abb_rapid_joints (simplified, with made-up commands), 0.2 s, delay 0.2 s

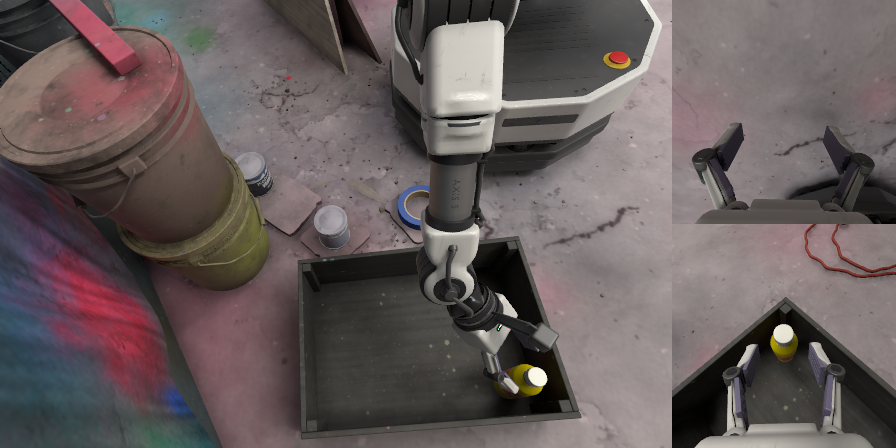R joints 94 -1 63 -89 34 46, 727 -120 174, 43 56 -71, 80 -60 0, 63. L joints 105 0 88 0 -17 0, 563 248 147, 0 0 -100, 0 -100 0, 96. Torso joints 78. Camera 808 -330 793, -47 -11 -87, -2 99 -11
T_ROB_R: MoveAbsJ [93.8,-0.6,63.2,-88.6,33.8,45.6], v10, fine, tool0;
T_ROB_R: g_MoveTo 62.9;
T_ROB_L: MoveAbsJ [105.0,-0.1,88.1,-0.2,-16.6,0.2], v10, fine, tool0;
T_ROB_L: g_MoveTo 96.0;
Set_torso [78.5];

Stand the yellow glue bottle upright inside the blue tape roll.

T_ROB_R: MoveAbsJ [82.5,-2.5,45.9,-96.1,32.7,56.3], v400, fine, tool0;
